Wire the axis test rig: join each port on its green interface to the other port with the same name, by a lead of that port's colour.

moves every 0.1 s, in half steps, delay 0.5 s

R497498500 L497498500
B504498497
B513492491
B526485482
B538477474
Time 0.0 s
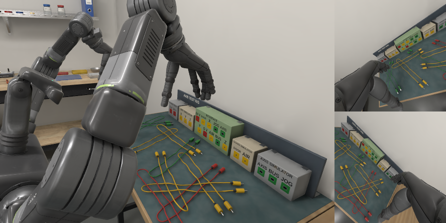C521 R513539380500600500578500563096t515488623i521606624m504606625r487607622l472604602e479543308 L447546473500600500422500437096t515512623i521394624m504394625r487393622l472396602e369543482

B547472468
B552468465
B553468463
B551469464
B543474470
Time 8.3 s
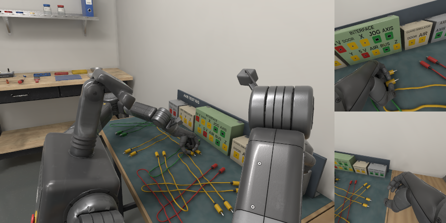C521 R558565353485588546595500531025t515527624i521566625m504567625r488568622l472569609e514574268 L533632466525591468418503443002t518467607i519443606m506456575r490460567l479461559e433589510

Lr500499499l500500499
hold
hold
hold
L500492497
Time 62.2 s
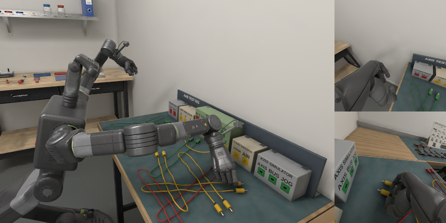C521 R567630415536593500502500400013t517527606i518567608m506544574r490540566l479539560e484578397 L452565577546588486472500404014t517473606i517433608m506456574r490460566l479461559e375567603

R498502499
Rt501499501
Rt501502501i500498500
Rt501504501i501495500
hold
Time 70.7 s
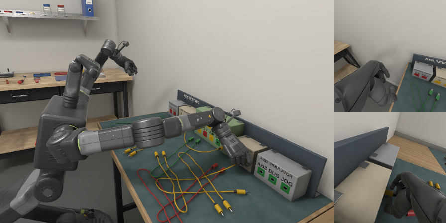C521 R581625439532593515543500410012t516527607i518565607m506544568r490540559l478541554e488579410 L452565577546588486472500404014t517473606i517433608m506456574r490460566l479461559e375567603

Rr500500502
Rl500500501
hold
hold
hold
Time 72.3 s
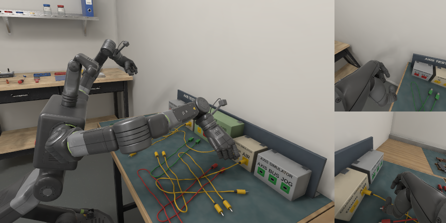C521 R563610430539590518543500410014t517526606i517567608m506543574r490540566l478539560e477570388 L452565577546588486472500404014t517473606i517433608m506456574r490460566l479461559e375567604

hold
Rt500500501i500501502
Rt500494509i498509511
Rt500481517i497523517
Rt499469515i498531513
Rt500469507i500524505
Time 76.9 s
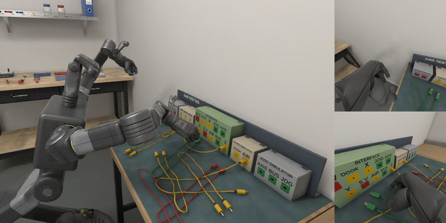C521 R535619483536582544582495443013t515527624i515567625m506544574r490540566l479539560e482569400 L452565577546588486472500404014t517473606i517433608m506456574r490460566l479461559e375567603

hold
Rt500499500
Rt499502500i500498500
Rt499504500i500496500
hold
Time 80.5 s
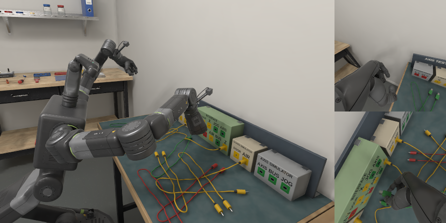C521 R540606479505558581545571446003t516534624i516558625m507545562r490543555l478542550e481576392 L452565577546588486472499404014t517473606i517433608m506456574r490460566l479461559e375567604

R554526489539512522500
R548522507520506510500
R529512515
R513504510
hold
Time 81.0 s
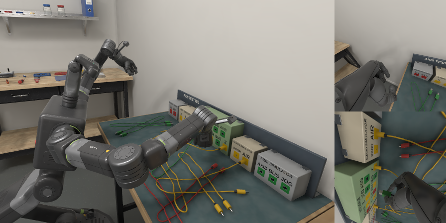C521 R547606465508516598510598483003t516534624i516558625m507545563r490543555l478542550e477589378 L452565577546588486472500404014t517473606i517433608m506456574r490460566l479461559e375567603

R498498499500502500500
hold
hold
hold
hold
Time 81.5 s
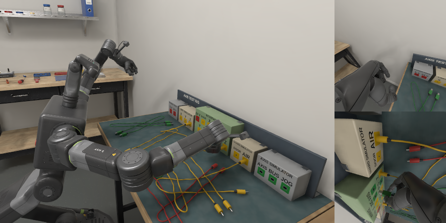C521 R556610466511504599503600496003t517534624i516558625m507545563r490543555l478542550e481595382 L452565577546588486472500404014t517473606i517433608m506456574r490460566l479461559e375567603

hold
hold
hold
hold
hold
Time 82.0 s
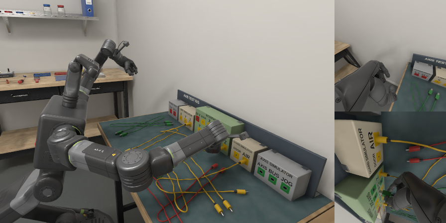C521 R556610466511504599503600496003t517534624i516558625m507545563r490543555l478542550e481595382 L452565577546588486472500404014t517473606i517433608m506456574r490460566l479461559e375567603

hold
hold
R497498500
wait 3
R505498504505498504500
R512500507508496509500e515502527
R518502509510494510500e519504537
R518500509508494509500e516504538
R514500508506498505500e514504528
R508500506503500502500
R508498506
R508496503
R505496504
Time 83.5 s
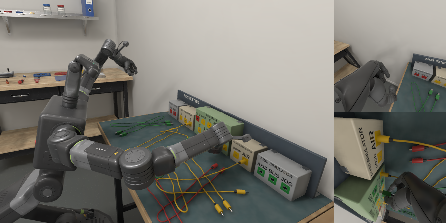C521 R558610467509500600498600500003t516534624i516558625m507545563r490543555l478542550e483596386 L452565577546588486472500404014t517473606i517433608m506456574r490460566l479461559e375567603

Rt504521492i504479491l500499501
Rt504525490i504476489
Rt505528488i506472487
Rt505531486i505469484
Rt506534483i506466480
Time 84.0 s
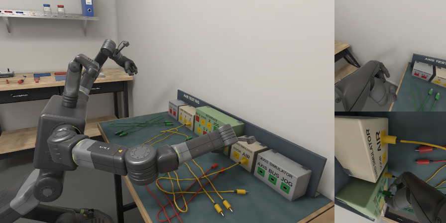C521 R561610469508498600496600503003t516534624i516558625m507545563r490543555l478542550e485596391 L452565577546588486472500404014t517473606i517433608m506456574r490460566l479461559e375567603

Rt507536482i508465480
hold
hold
hold
R493498500
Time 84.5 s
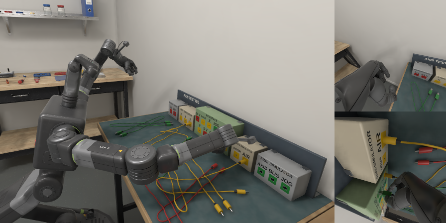C521 R561610468508498600496600502002t516535624i516558625m507545563r490543556l478541551e485596391 L452565577546588486472500404014t517473606i517433608m506456574r490460566l479461559e375567603

R485498496
R480498493
R480496490t504529487i506471485m500500499l501501500
R485496491t501521491i504478490r500501499l500501499
Rt500516494i503483493
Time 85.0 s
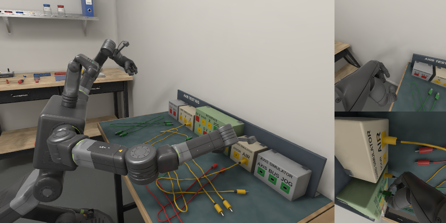C521 R561610468508498600496600502002t516535624i516558625m507545563r490543556l478541551e485596391 L452565577546588486472500404014t517473606i517433608m506456574r490460566l479461559e375567603

hold
Rl501500500
hold
Rm500500501r500499501
hold
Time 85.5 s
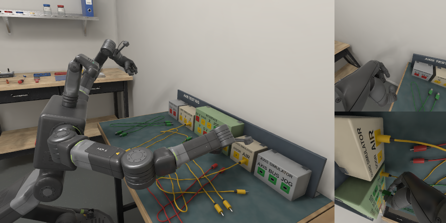C521 R558610467508498600496600503002t519535624i516558625m507545562r490543555l478542551e483596386 L452565577546588486472500404014t517473606i517433608m506456574r490460566l479461559e375567604

hold
L517498485
L537498468500502500500
L565498449500504500500
L580498435500506497500
L593498425500508497500
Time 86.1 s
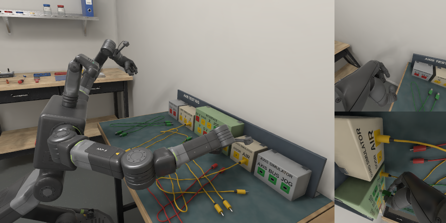C521 R558610467508498600496600503003t518534624i516558625m507545562r490543555l478543550e483596386 L452565577546588486472500404014t517473606i517433608m506456574r490460566l479461559e375567604

L598498422500510497500e580460458
L601498419498512496500e582462452
L602498420499512494500e583468448
L602496420499512494500e587476443
L601498421498512496500e585482439
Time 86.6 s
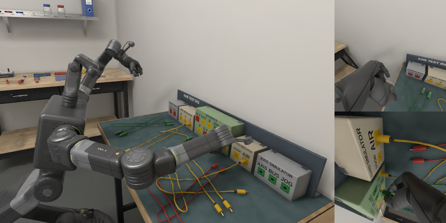C521 R558610467508498600496600503003t518534624i516558625m507545563r490543556l478542550e483596386 L463565568546588485470499405014t517473606i517433608m506456574r490460566l479461559e385561600

Rt499517494 L600498423498510496500
L592498427498510496500
L579498437500508497500
L567496446500506497500
L551496461
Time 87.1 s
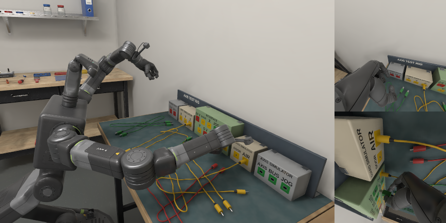C521 R558610467508498600496600503003t518534624i516558625m507545563r490543556l478542550e483596386 L488565549546587480461500408014t517473606i517433608m506456574r490460566l479461559e405553588

L538498471500502497500
L518498486e513498480
hold
L496496502
hold
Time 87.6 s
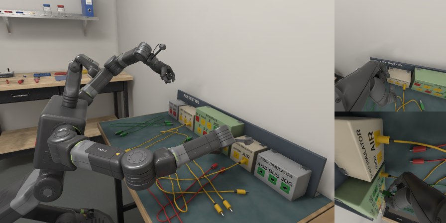C521 R558610467508498600496600503003t517534624i516558625m507545563r490543556l478542550e483596386 L510565531545586476454500411014t517473606i517433608m506456574r490460566l479461559e423551572

L497498500
hold
hold
hold
hold
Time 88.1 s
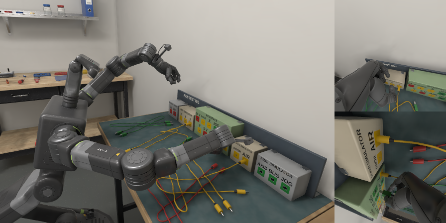C521 R558610467508498600496600503003t517534624i516558625m507545563r490543556l478542550e483596386 L515565527546585476454500411014t517473606i517433608m506456574r490460566l479461559e426550568

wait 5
L496498502
hold
hold
R504496505503502500500
R511496509503504500500
R513496510503504500500
R510496507 L498498503
R507496508
R507496508
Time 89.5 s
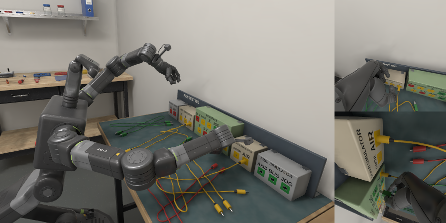C521 R558610467508498600496600503003t517534624i516558625m507545563r490543556l478542550e483596386 L515565527546585476454500411014t517473606i517433608m506456574r490460566l479461559e426550568

hold
Rt503518494i504480492l500499501
Rt504522492i504477490
Rt504526489i504473487
Rt504529487i503469483
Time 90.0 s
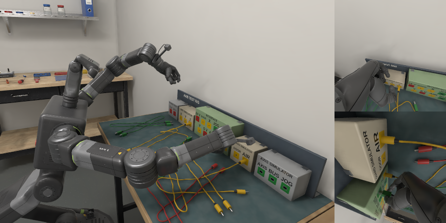C521 R561610469510496599496600505003t516534624i516558625m507545563r490543556l478542550e484597389 L515565527546585476454500411014t517473606i517433608m506456574r490460566l479461559e426550568

Rt505532485i504466481
Rt507535482i507464479
hold
hold
R502492504
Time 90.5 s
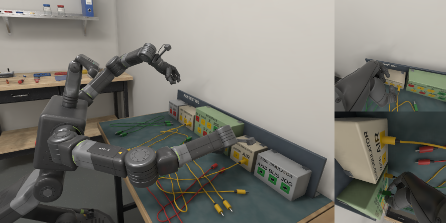C521 R562611469510496599496600504002t516535624i518558625m507545563r490543556l478541551e485597390 L515565527546585476454500411014t517473606i517433608m506456574r490460566l479461559e426550568

R504490505
R505488506
R507490508
R505490509
hold
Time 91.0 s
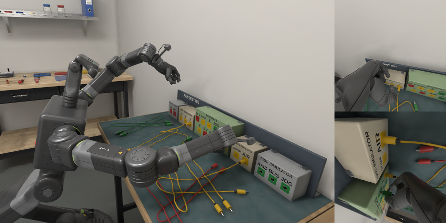C521 R562610469510496599496600504002t516535624i516558625m507545563r490543556l478541551e485597390 L515565527546585476454500411014t517473606i517433608m506456574r490460566l479461559e426550568

hold
hold
hold
hold
hold
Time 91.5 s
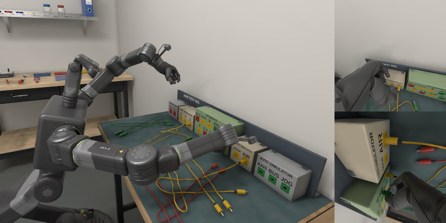C521 R563610469510497599496600504002t516535624i516558625m507545563r490543556l478541551e485596392 L515565527546585476454500411014t517473606i517433608m506456574r490460566l479461559e426550568

R499492504t504519493i504481492
R496492505t500499500i500499500
R496492505i499501500
R498492503t499498500i498501500
R496494502t500498500i499501499
R493496500t500497500i500501499
R485500496t500495500i500504499m500498503r500499504l501498502
R476502492498500499500m500499504l501497503
R473502489488500493500m500499507r500497504l501499505
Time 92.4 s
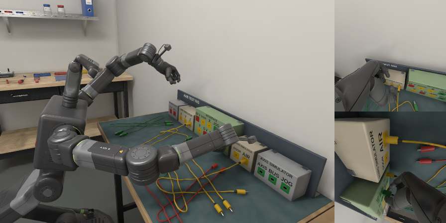C521 R563609469510496599496600504004t516534624i516561626m507545563r490543556l478541551e485596391 L515565527546585476454500411014t517473606i517433608m506456574r490460566l479461559e426550568

R475500490469502484500i500500501r500499505l500500504e489468479
R480492500439502468500r500499505l500500502e491434498
R488484506413502456500m500500502r500500504l500500502e494412524
R493478510408504452500m499500502e501408544
R494482508417504456500m499500502l501500502e502420547
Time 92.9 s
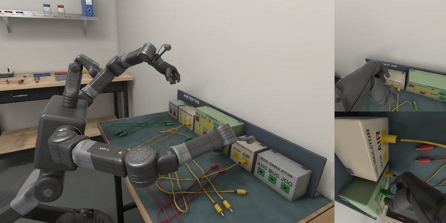C521 R561609469510496599496600504011t516529624i516566625m507544565r490542559l478539553e484597389 L515565527546585476454500411014t517473606i517433608m506456574r490460566l479461559e426550568

R494488508425504463500m500500502r500500501
R494490508427504464500m500500502l500500502
R493490512428504462500l500500501
R492490514428504462500t500501501i500496500e500448576
R491492515428504462500t500503501i500494500e499454583
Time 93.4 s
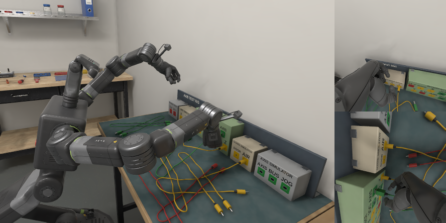C521 R557610468517542589521587455011t515528624i516566626m507543571r490540565l478539557e482582389 L515565527546585476454500411014t517473606i517433608m506456574r490460566l479461559e426550568

R490494513434504464500t499504500i500493499e499464580
R494498508456502476500t499505500i500493500 L497498500
R498498503480502490500t500505500i501494500m500500501
Rt500505500i501495500
R498498499t500505500i501494500
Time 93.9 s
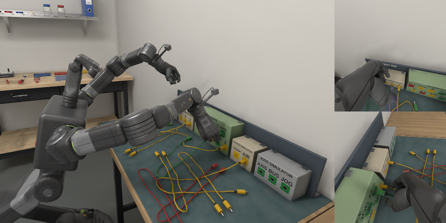C521 R557609468538578550540535415011t515528624i516565626m506543574r490540566l479539559e482568402 L515565527546585476454500411014t517473606i517433608m506456574r490460566l479461559e426550568

Rt500505500i500499500
Rt501505498i501493498
R499498502t502517494i503482493m500500497r500500498l500500498
Rt503526489i505472487r500500497
Rt503529487i505470485m500500497l501500497
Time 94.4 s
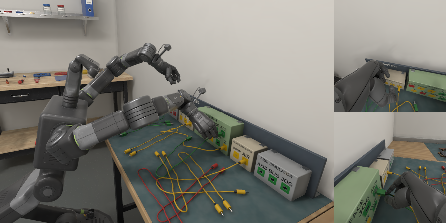C521 R557609469553582523541500409000t515535625i516556626m506543574r490540566l479539559e481563413 L515565527546585476454500411014t517473606i517433608m506456574r490460566l479461559e426550568

Rm500500497r500500497
Rm500500497r500500497l501501498
R500496503m500500497r500500497l501501498
R503496502m500500497r500500497l500500498
R505496504m500500497r500500497l500500498
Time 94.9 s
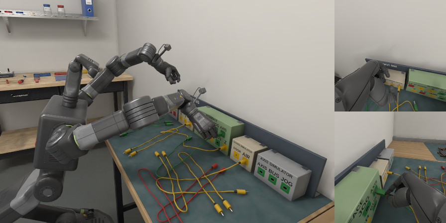C521 R557609468552582523541500409000t515538624i517553626m506543572r490540564l478539558e481563413 L515565527546585476454500411014t517473606i517433608m506456574r490460566l479461559e426550568

R508496509
R509496515m500500497r500501498l500501498
R512496517
R514496518
R514498521i506469484m500501499r499501499l500501499
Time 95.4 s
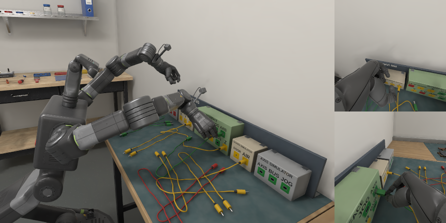C521 R557609468552582523540500409000t514539624i517553626m506543568r490540560l479540554e481563414 L515565527546585476454500411014t517473606i517433608m506456574r490460566l479461559e426550568

R514498521
hold
Rm500501499r500501499
hold
hold
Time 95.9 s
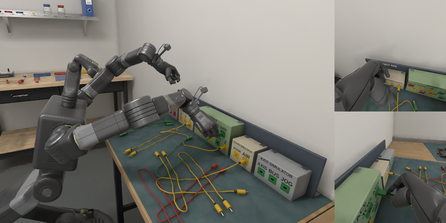C521 R559608469552582522540500408000t511540623i516555626m506543564r491541557l479541552e482563416 L515565527546585476454500411014t517473606i517433608m506456574r490460566l479461559e426550568

hold
R501496506t507523490i505471486m500500501r500501500
R496498499t506510496i503486494m500498503r500499504l501499503
R494496498t505494500i500503498m500500506r500498508l501498507
R493492500t503497501i499501499m500500507r500499506l500499505
R485476496t503492501i499506499m500500505r500500503l500499502
R474458488t501489501i499511499m500500503r500500502l500500502
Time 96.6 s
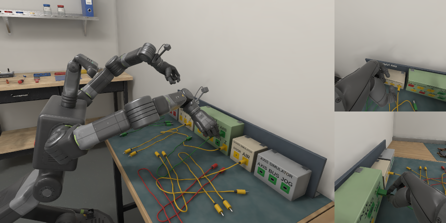C521 R559609470552582522539500408000t510541623i516555627m506545563r490542556l478542551e482564418 L515565527546585476454500411014t517473606i517433608m506456574r490460566l479461559e426550568

R460450479i499511499m500500502r500499503e480470474
R456454476t500495500i499506500m500500502r500500502l500500502
R468472483i500500501m500500502r500500501
R485488493r500500501
Rm500500501
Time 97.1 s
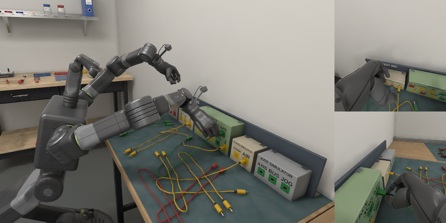C521 R558607470552582523541500409003t515534624i516560625m506544571r490541563l479540557e482563415 L516565528546585476454500411014t517473606i517433608m506456574r490460566l479461559e426550568

Rm500499501
hold
hold
hold
hold
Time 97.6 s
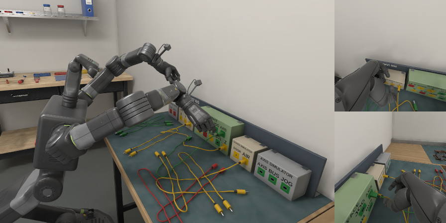C521 R551600466552582524541500409014t515527624i515567626m506544573r490540566l478540559e478558409 L515565527546585476454500411014t517473606i517433608m506456574r490460566l479461559e426550568

hold
R480498490496500505500
R460496479494500511500
R446494471493500515500
R448496472493500515500
R465498483
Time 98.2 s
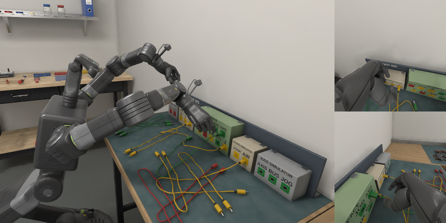C521 R551599466552582524541500409013t515527624i515567626m506543574r490540566l478540559e478558409 L515565527546585476454500411014t517473606i517433608m506456574r490460566l479461559e426550568

hold
R497498500499500502500
hold
hold
Rt500499500i500502500
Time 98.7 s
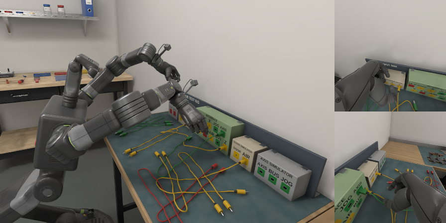C521 R542599460545587520541500409013t515527624i515567626m506543574r490540566l478540559e476556404 L515565527546585476454500411014t517473606i517433608m506456574r490460566l479461559e426550568

Rt499491502i499511502
Rt499477502i499525501
Rt500468499i500532498
Rt501471497i501526496
hold
Rt500492498
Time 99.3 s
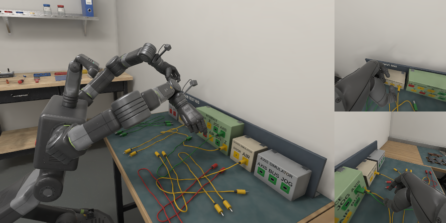C521 R541599460544588519541500409014t515527624i515567626m506543574r490540566l478540559e475556403 L515565527546585476454500411014t517473606i517433608m506456574r490460566l479461559e426550568

Ri500502500
hold
hold
hold
R503502480500502500500t500507502i500498501e497500490 L476490504
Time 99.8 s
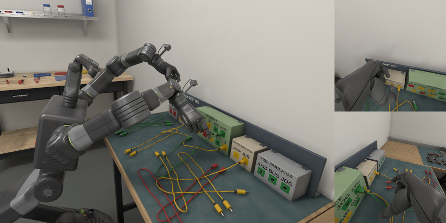C521 R541599460544588519541500409069t515490624i515604624m506543574r490540566l478540559e475556403 L515565527546585476454500411014t517473606i517433608m506456574r490460566l479461559e426550568

R510508457499506502500t500513502i500493502e497506478 L453484512
R519516426498514503500t500515500i500489501e497514465 L426484534
R524520410499520504500t500511497i500488501e499520462 L410492557
R532524396498526506500t500509491i500492498e499524459 L402498578
R536526388498530506500t501511485i500491490e501526463 L396500586500500503500
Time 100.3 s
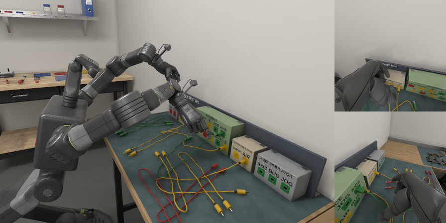C521 R541599460544588519541500409072t515488623i515606624m506543574r490540566l478540559e475556403 L515565527546585476454500411014t517473606i517433608m506456574r490460566l479461559e426550568

R535532386497532508500t500510486i500488483e503528470 L394502588502500504500
R534536387498532509500t501510490i501489484e506528476 L394502588
R532542393500530507500t501510496i501490492e507528480 L396502586502500504500
R529550404498528506500i501490498e509532485 L394504588
R523550421498522503500t500503500i500495500e510532487 L400502584502500504500
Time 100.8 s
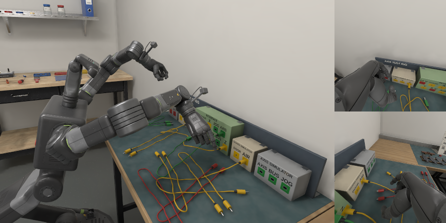C521 R547604440543590512527500404043t515508619i515589625m506543574r490540566l478540559e474559395 L496563539547585476454500411014t517473606i517433608m506456574r490460566l479461559e414550580

R518550438498516503500i501495500e509528492 L404502582
R513540454500510503500 L415500571502502504500
R508532466t500501500 L426502559
R503518482500502500500t501503500 L443502544500500503500
R500506493t500503499i500496499r500500499e502510497 L459500534
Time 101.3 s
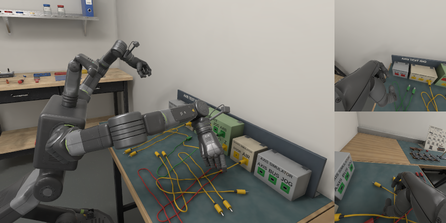C521 R555615413538592501502500400019t517523607i517571608m506543574r490540566l478540559e475566388 L471564561545586477454500411014t517473606i517433608m506456574r490460566l479461559e391559598

Rt501501500i500499500r499500500e501506498 L478498519
Rt500502499i500498499 L490498507
Rt500501500i500502500r500500501
hold
hold
